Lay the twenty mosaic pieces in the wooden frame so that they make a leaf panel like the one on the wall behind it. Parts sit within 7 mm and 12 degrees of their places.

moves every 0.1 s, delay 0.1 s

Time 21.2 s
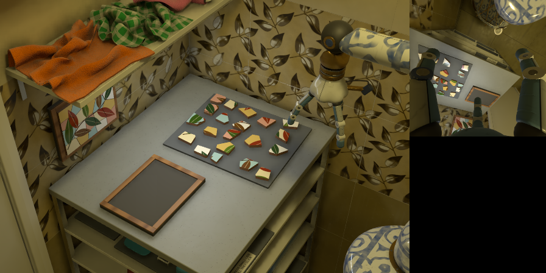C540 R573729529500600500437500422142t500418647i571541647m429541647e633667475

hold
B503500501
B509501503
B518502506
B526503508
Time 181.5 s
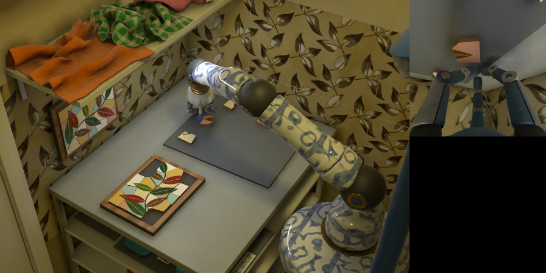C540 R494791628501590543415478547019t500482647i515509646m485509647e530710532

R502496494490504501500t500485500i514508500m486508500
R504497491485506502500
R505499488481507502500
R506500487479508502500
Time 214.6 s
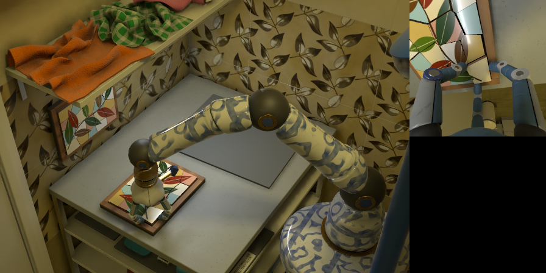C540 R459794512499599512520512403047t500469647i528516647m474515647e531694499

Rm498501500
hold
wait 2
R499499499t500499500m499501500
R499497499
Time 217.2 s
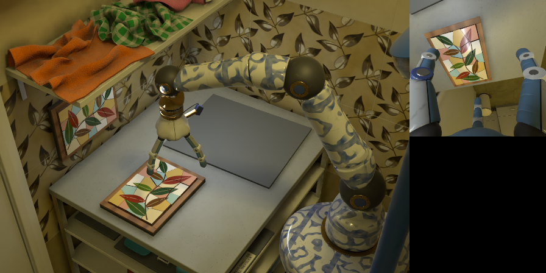C540 R476761533500600501520501402142t500418647i571541646m429541646e551680508

hold
hold
hold
hold
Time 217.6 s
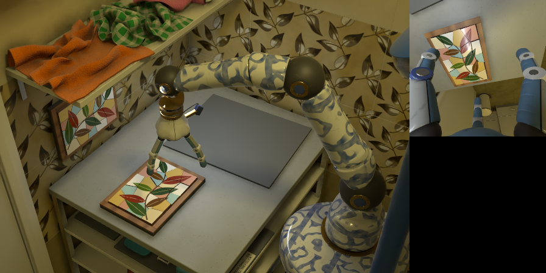C540 R476761533500600501520501402142t500418647i571541646m429541646e551680508

done
